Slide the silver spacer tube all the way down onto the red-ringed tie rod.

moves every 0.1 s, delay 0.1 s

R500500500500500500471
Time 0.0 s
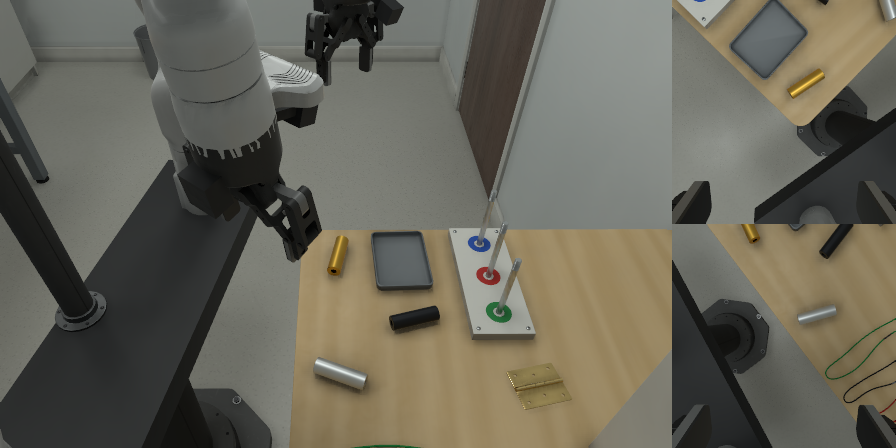C544 R481592342506599515580504440086e403513302 L503595432500599484430489430086e427513465

R501500500501500498500
R501500500502500495500
R502499500504499491500
R503500501507499487500
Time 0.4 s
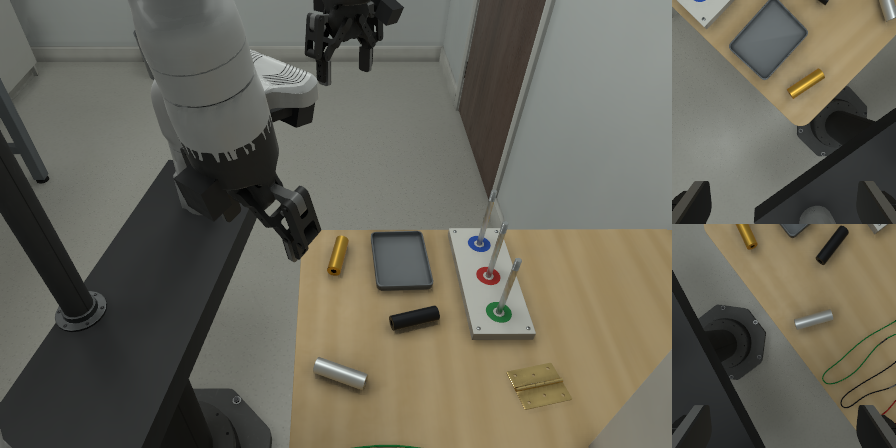C544 R481592342511598517580501440084e400513301 L503595432500599484430489430086e427513465

R504501501509501484500
R504502502511502484500
R505503502511502485500
R505505502511503485500
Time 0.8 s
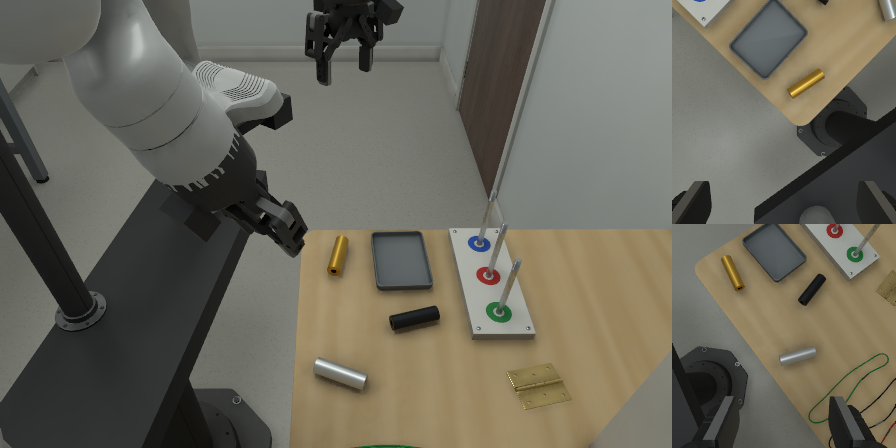C544 R483593343532590530579492439056e385513296 L503595432500599484430489430086e427513465

R505508502511505487500
R505511502511507489500
R506513503511508491500
R505515502510509492500
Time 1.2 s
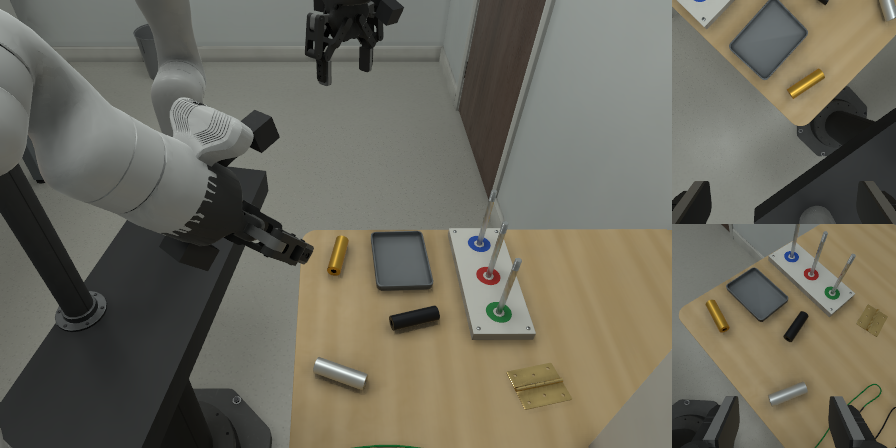C544 R486597345550577540572489431056e373516292 L503595432500599484430489430086e427513465

R505518502509510494500
R505520502509511496500
R506522502508513497500
R506523502507514498500
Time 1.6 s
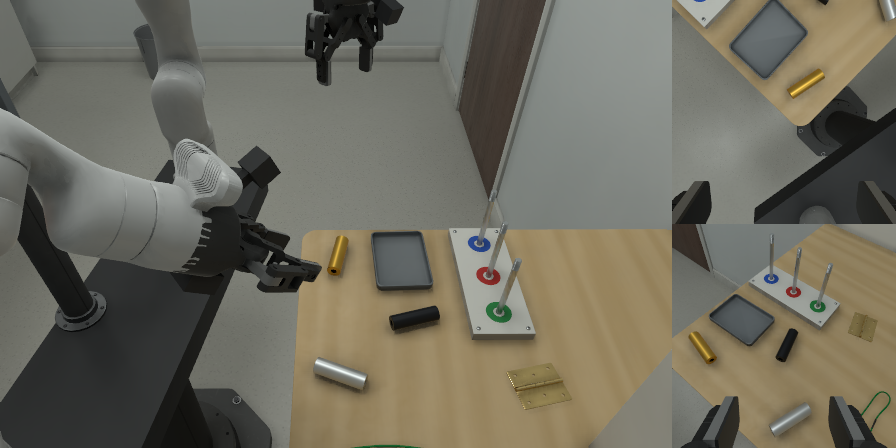C544 R489606346562567541559494419056e372516290 L503595432500599484430489430086e427513465

R505524502506514500500
R505526502505514501500
R505526502505515501500
R505526502504515502500
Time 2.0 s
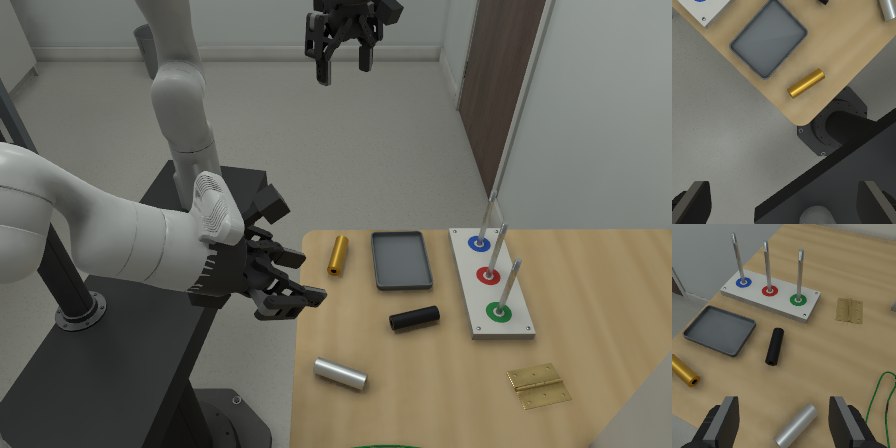C544 R491616347570564532540502409056e381514293 L503595432500599484430489430086e427513465

R505525502502514502500
R504527501501515503500
R504527500501515503500
R504528501501516503500
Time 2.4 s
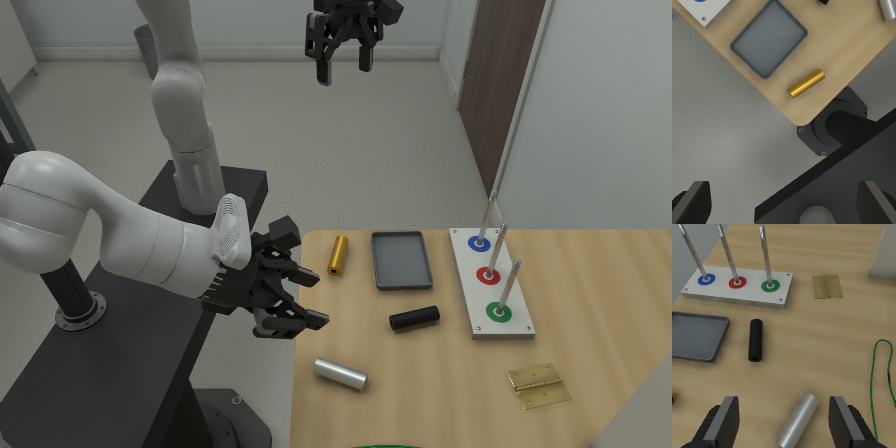C544 R493626347573566520521506403056e397513299 L503595432500599484430489430086e427513465

R505532502500519503500e553507535
R505536502498521503500e555513548
R505538501497522503500
R504539501496523503500
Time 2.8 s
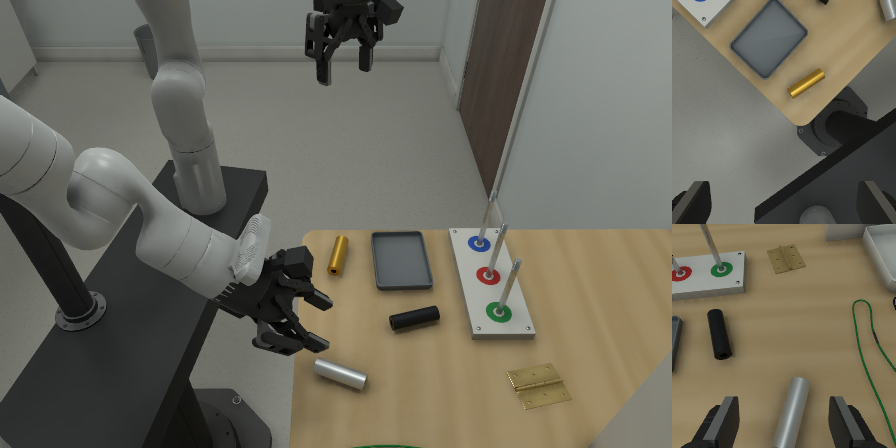C544 R495642347572570496489506401056e419516314 L503595432500599484430489430086e427513465

R503535502495520502500
R501526501496512501500
R501515500498505500500
R501507501
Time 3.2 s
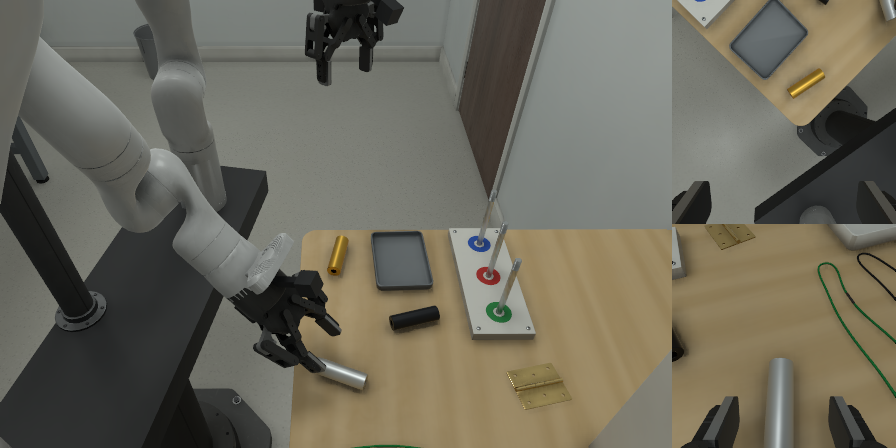C544 R496655347566571476466500406056e436526335 L503595432500599484430489430086e427513465

hold
hold
R502506500
R505512499500501500500
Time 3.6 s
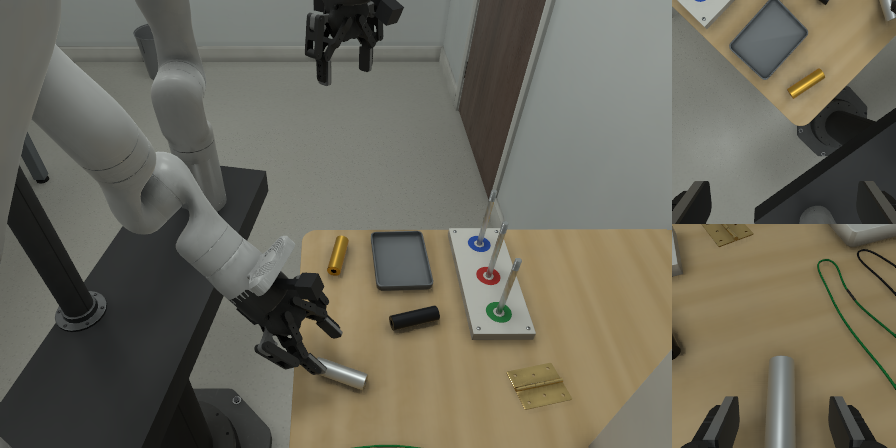C544 R496656348566571475465500406056e438528337 L503595433500599484430489430086e427513465

R506519498
R505521499
R503521499
R502518500501500500460
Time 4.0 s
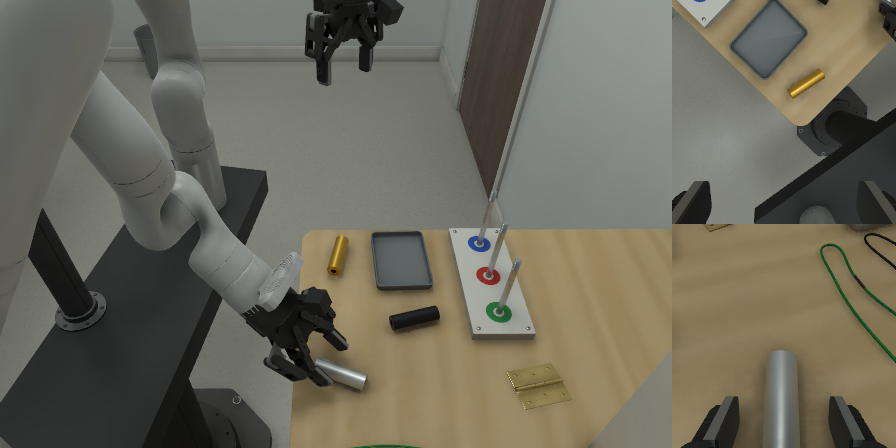C544 R499665347566571474464500407056e444533343 L503595432500599484430489430086e427513465

R501513499500500500460
R500508499500500500460
hold
hold
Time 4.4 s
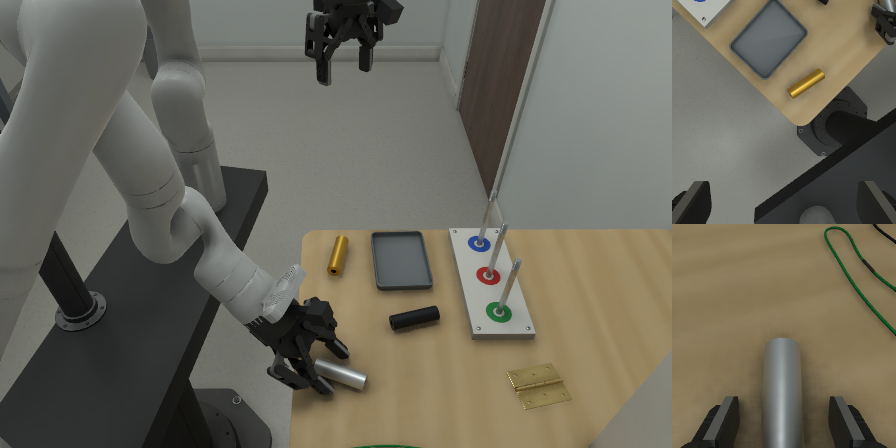C544 R499670347566571474463500407055e448538347 L503595432500599484430489430086e427513465

R500500500500500500460
R500501501500500500461
R500502500
hold
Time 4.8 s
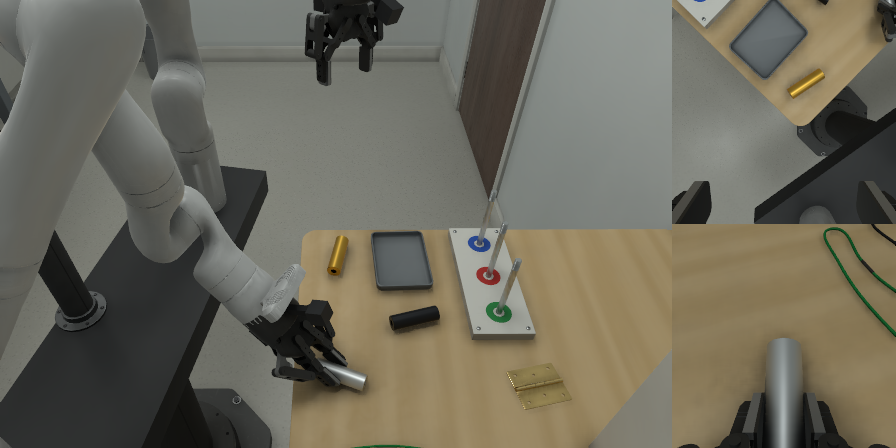C544 R499670347566571474463500407024e447537347 L503595432500599484430489430086e427513465

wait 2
R501494500501501499500
R502485501504505497500
R506468505511513491500
R510458509519522486500
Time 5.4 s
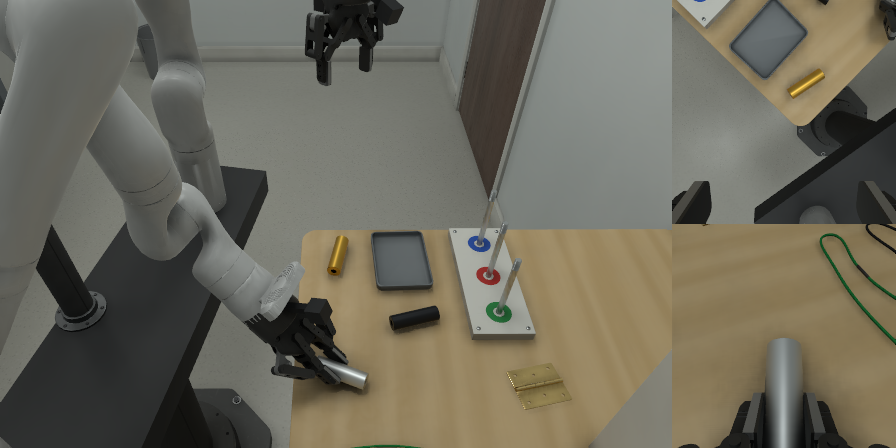C544 R500667347567570474460504408024e446536345 L503595432500599484430489430086e427513465

R516455514525526485500
R521458518529527487500
R525461521532527489500
R528465523533526491500
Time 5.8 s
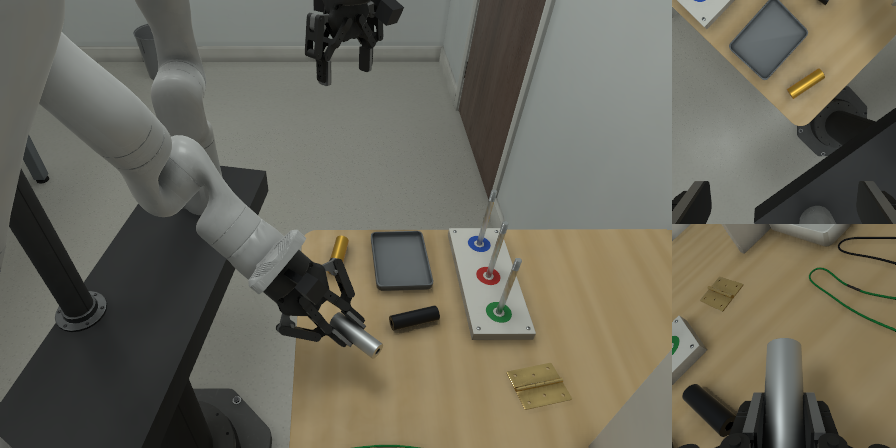C544 R505650352571565473438538431024e437528338 L503595432500599484430489430086e427513465

R531469524533525493500
R532471526534524494500
R534475527534524495500
R535477528535524496500
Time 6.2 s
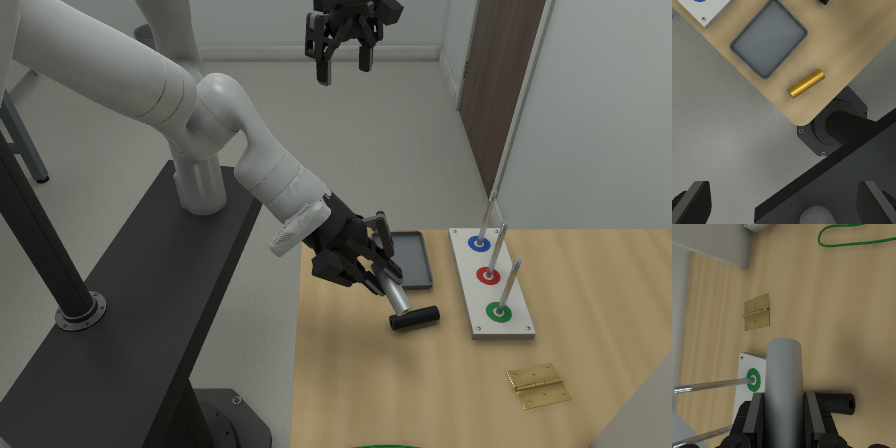C544 R519634364569569480429570496024e435524331 L503595432500599484430489430086e427513465

R536480528535524497500
R538482528535525498500
R541485529535525499500
R543487529534524499500
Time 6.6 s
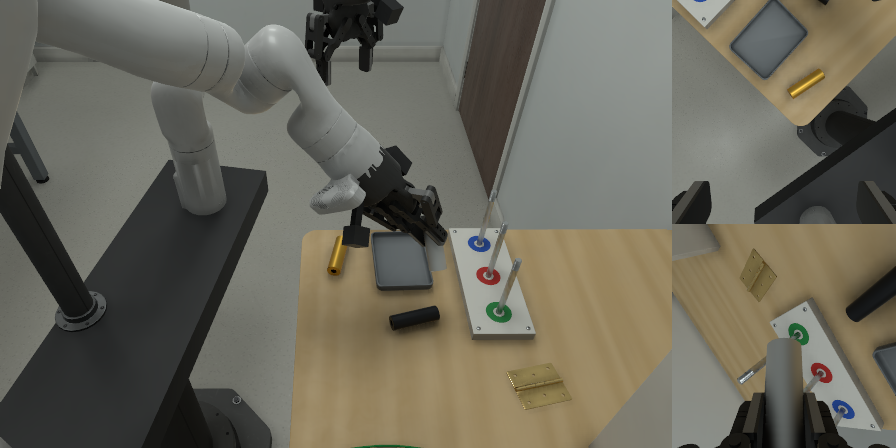C544 R536625377567574492443558558024e440526330 L503595432501599484430489430086e427513465

R544491527533523499500
R543495525531521499500
R539499519525517498500
R532502513519512498500
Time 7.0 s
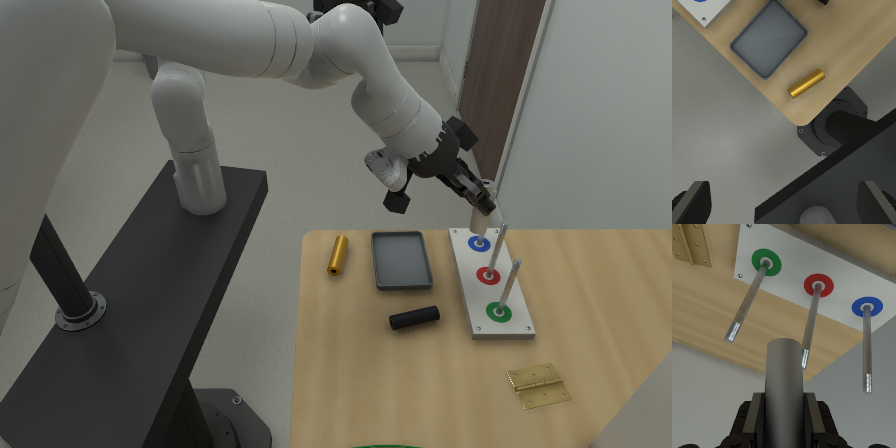C544 R555620389567574505473518594024e450532332 L503595432501599484430489430086e427513465

R521504507511506498500
R513504503504502498500
hold
hold
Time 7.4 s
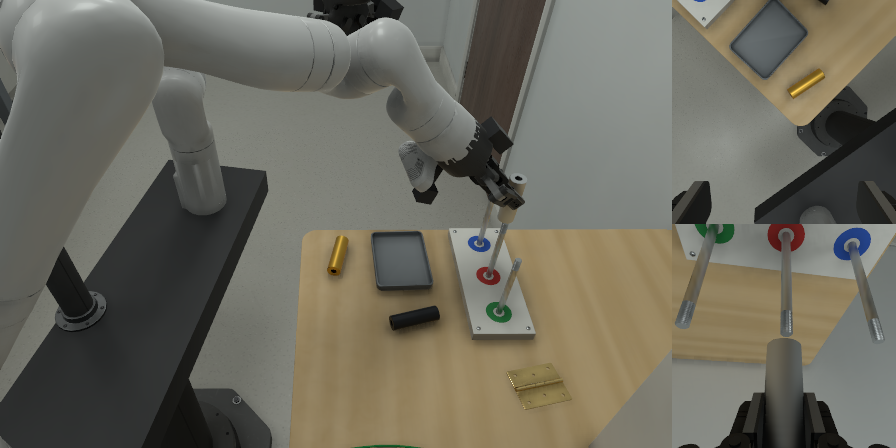C544 R566621393570571510485500599024e455537335 L503595432500599484430489430086e427513465

R499500500500500500500
hold
hold
R501502500
R501504501
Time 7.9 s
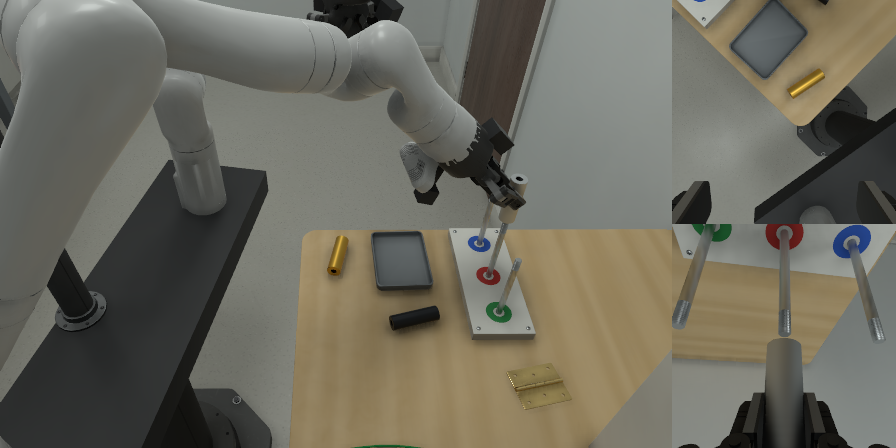C544 R566622393570571511485500599024e455537335 L503595432500599484430489430086e427513465

R501505501
R500504501
R499504500
R499505500
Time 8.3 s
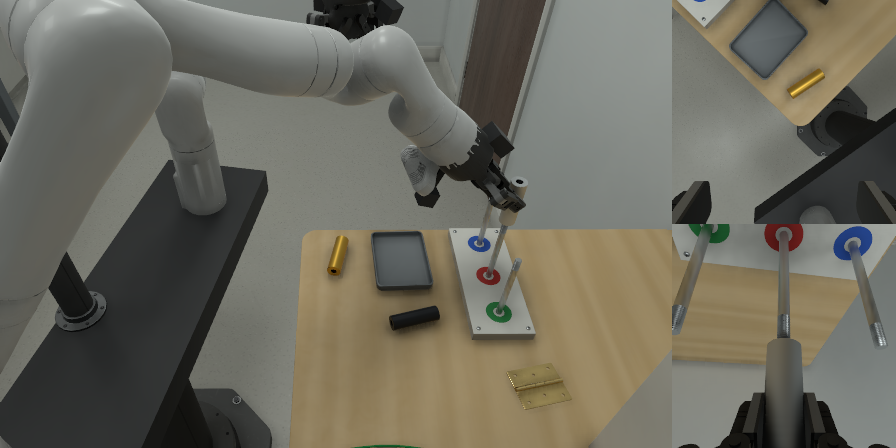C544 R566623393570571511485500599024e456538336 L503595432500599484430489430086e427513465

R500505500
R500504500
R500504500
R500504500
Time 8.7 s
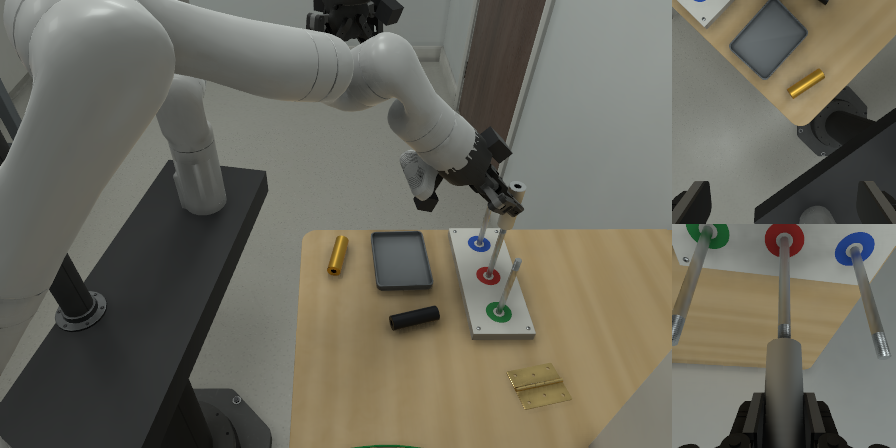C544 R566625393570571510485500599024e456538336 L503595432500599484430489430086e427513465

hold
hold
hold
hold
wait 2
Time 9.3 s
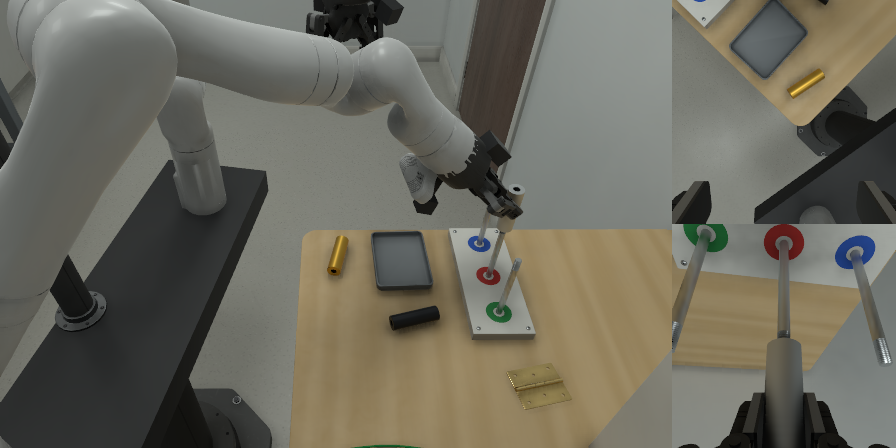C544 R566627393570571510485500599024e457539337 L503595432500599484430489430086e427513465

R500499500
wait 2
R500504500
R500511500
R500520500
R500526500
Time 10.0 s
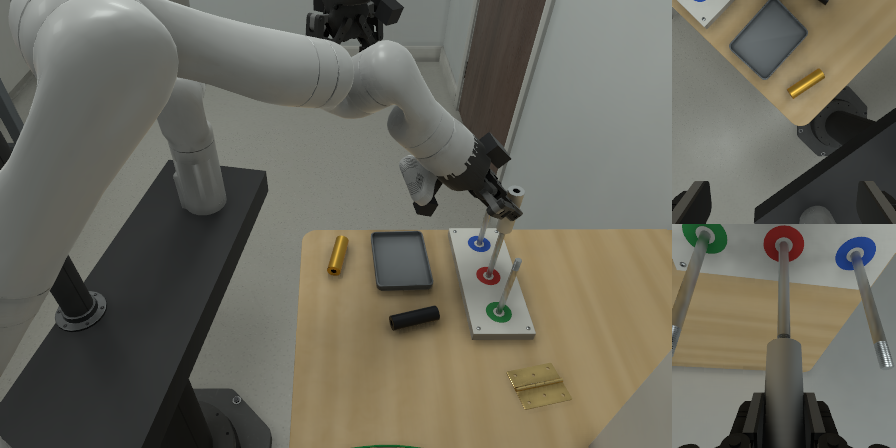C544 R566629393570571511485500599024e457539337 L503595432500599484430489430086e427513465

R500529500
R499531500
R500529500
R500529500
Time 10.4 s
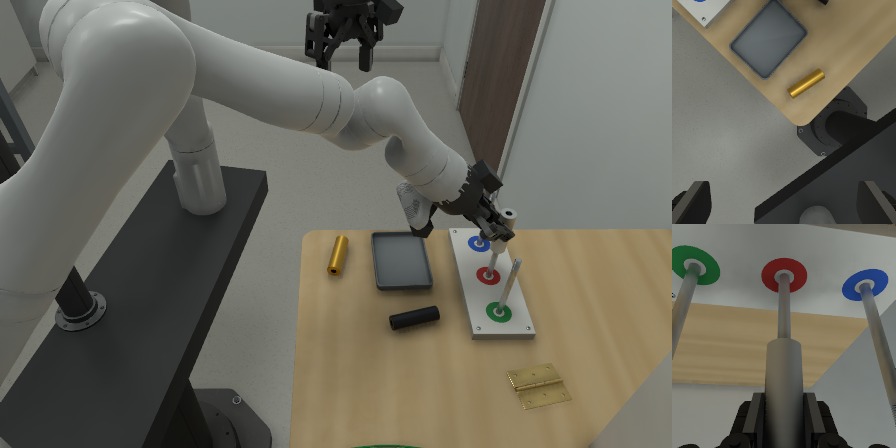C544 R566641393570571510485500599024e459543342 L503595432500599484430489430086e427513465

R500527500
R500523500
R500518500
R500513500
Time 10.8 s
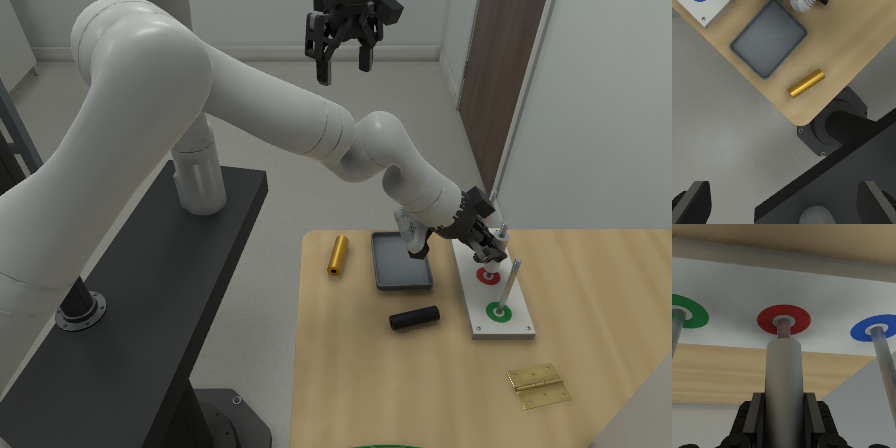C544 R566653393570571510485500599024e460548348 L503595432500599484430489430086e427513465

R500507500
R500504500
hold
hold
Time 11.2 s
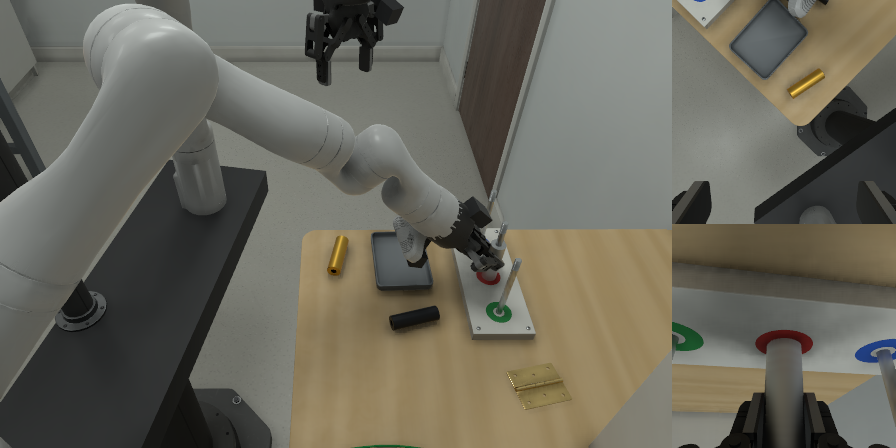C544 R566657393570571510485500599024e460550351 L503595432500599484430489430086e427513465

hold
hold
R500501500
hold
hold
R500501500500500500522
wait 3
R500501500
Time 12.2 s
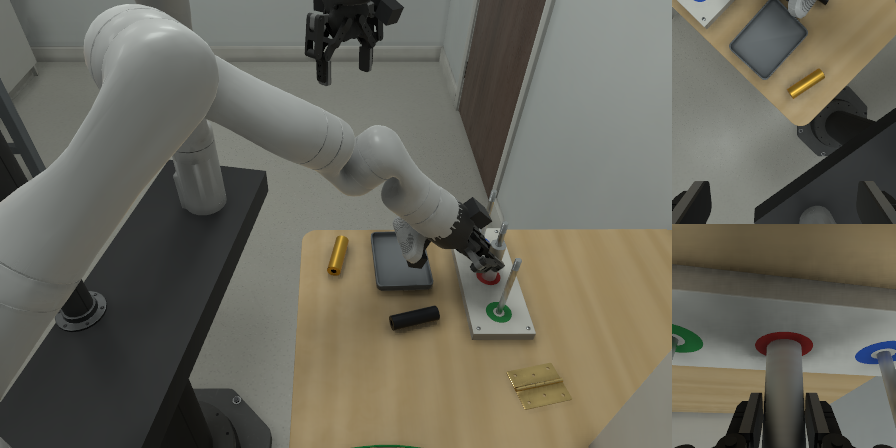C544 R566657393570571510485500599034e460550351 L503595432500599484430489430086e427513465

hold
hold
hold
R498497500
R493492499
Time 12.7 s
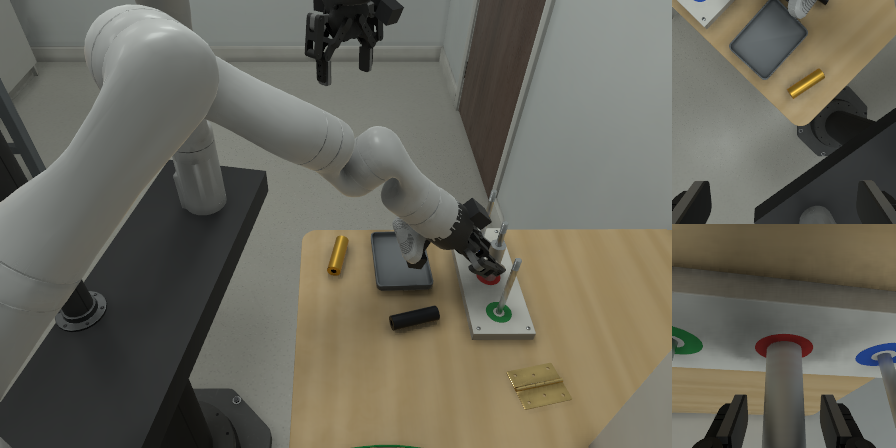C544 R566657393570571510485500599046e460550351 L503595432500599484430489430086e427513465

R486484498
R479476497e479479494
R475469496500500500539
R474466496
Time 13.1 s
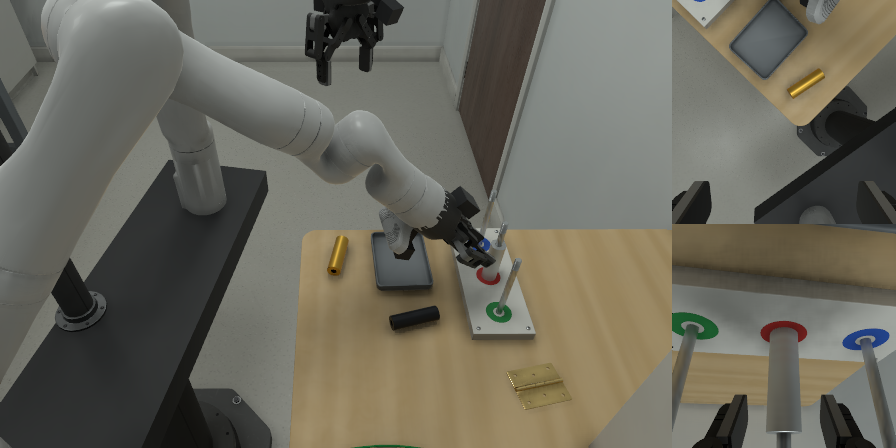C544 R559649392570571511485500599046e454544350 L503595432500599484430489430086e427513465

R476467496
R479470497
R485476497
R491485498
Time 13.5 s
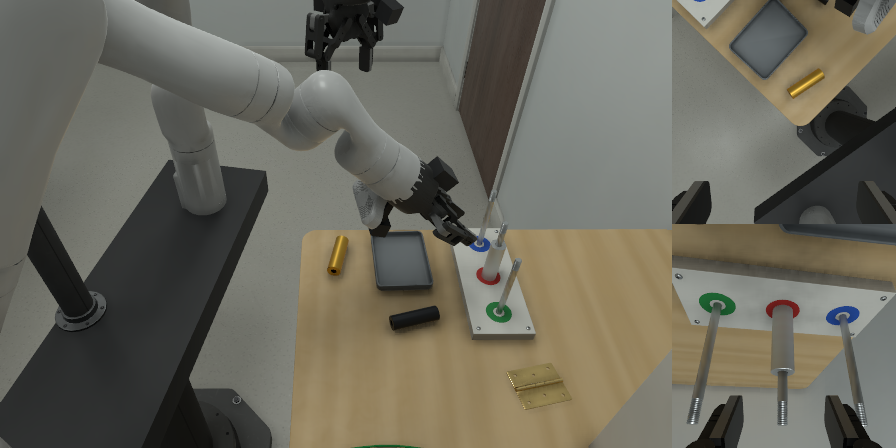C544 R549635391570571511485500599058e444533342 L503595432500599484430489430086e427513465

R495493499
hold
R500499500
hold
